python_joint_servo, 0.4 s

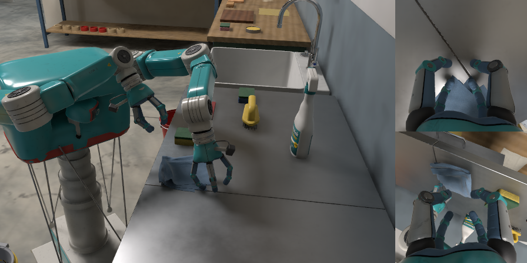R joints 111 13 -61 94 65 -95 -3, 430 131 118, 59 21 -78, -27 96 5, 50, tips 0 -32 123, 32 0 123, 0 32 123, -32 0 123. L joints 109 41 -97 66 -82 70 12, 653 174 19, 33 4 -94, 78 -58 25, 46, tips 0 31 123, 31 0 123, 0 -29 122, -30 0 123. Torso joints 297. Camera 1265 -362 653, -68 53 -50, 60 80 2
right.servo_j([1.939, 0.231, -1.070, 1.635, 1.135, -1.660, -0.058])
right.gripper.move(0.050)
right.move_thumb(0.000, -0.032, 0.123)
right.move_index(0.032, 0.000, 0.123)
right.move_middle(0.000, 0.032, 0.123)
right.move_ring(-0.032, 0.000, 0.123)
left.servo_j([1.905, 0.719, -1.686, 1.160, -1.430, 1.224, 0.216])
left.gripper.move(0.046)
left.move_thumb(0.000, 0.031, 0.123)
left.move_index(0.031, 0.000, 0.123)
left.move_middle(0.000, -0.029, 0.122)
left.move_ring(-0.030, 0.000, 0.123)
torso.move(0.297)

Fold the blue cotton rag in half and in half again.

right.servo_j([1.940, 0.231, -1.070, 1.633, 1.135, -1.659, -0.059])
right.move_ring(-0.033, 0.000, 0.123)
left.servo_j([1.902, 0.732, -1.694, 1.188, -1.439, 1.219, 0.255])
left.gripper.move(0.019)
left.move_thumb(0.000, 0.017, 0.123)
left.move_index(0.018, 0.000, 0.123)
left.move_middle(0.000, -0.017, 0.123)
left.move_ring(-0.018, 0.000, 0.123)
